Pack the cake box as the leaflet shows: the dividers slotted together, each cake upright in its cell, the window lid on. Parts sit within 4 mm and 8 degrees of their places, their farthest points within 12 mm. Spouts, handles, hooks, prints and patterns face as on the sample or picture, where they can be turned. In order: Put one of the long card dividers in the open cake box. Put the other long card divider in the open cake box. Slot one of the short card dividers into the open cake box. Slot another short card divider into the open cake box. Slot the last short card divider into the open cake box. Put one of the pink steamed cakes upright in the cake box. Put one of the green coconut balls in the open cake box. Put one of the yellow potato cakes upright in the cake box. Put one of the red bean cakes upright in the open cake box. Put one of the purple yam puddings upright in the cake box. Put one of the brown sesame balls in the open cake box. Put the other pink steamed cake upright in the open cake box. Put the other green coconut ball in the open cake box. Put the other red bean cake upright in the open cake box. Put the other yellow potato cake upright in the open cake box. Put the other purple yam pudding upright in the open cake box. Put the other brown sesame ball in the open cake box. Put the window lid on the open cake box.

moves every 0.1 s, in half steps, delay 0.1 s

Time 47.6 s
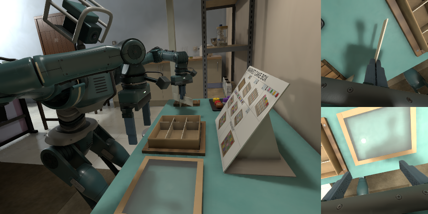C517 R483554371500600500478500403110e415508341 L524566500500600501413500450001e493508570

L481500406498462500500e533488428
L481500404500462500500
L479500404500462500500
L479500406498462500500
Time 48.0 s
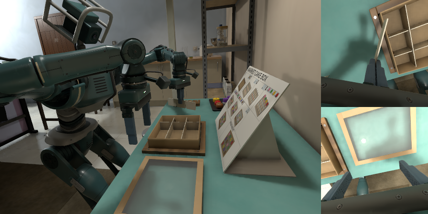C517 R483554371500600500478500403110e415508341 L520566480500600501430501428001e500506554

L481500404498462500500
L481500406500464500500e511488412
L481502406500464500500
L481504408498462500500
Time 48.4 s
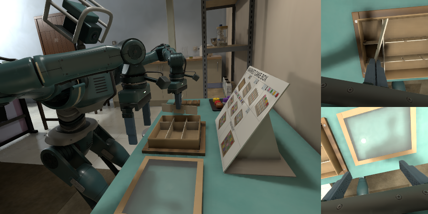C517 R483554371500600500478500403110e415508341 L516566459500600501452501412001e504505535

L481510410498464500500
L485514424500470500500
L489514442500478500500
L494508470498488500500e494496472
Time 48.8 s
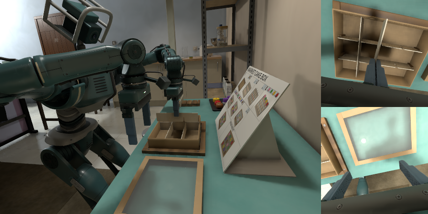C517 R483554371500600500478500403110e415508341 L512568442500600501475501403001e504506517

Le498496492
hold
L500500500500500500500
hold
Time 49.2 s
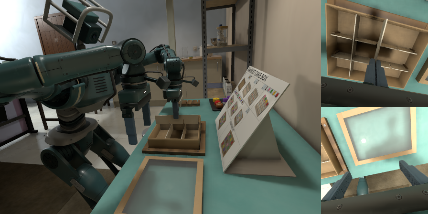C517 R483554371500600500478500403110e415508341 L512569439500600500478500402001e503506514

L500502500
L502512502
L504526502500500498500
L504532502
